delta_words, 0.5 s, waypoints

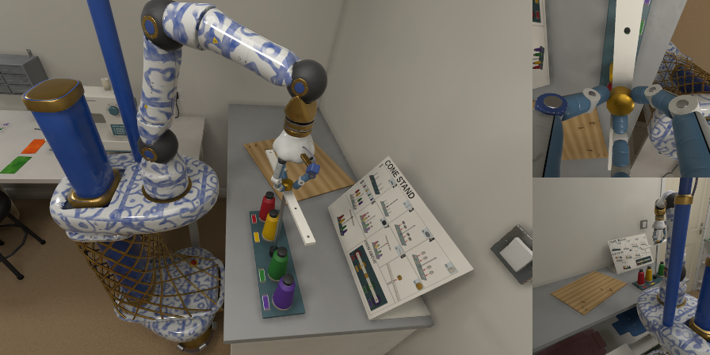R 92 425 475, 0 100 1, -98 0 19, 26, tips 0 -23 146, 17 10 146, -18 9 146. Base. Camera 1603, 6 66 75, 100 -9 0

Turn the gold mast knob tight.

R right 0 ccw 57 tipright 1 open 8t500497499i503502500m497502500 B500500500
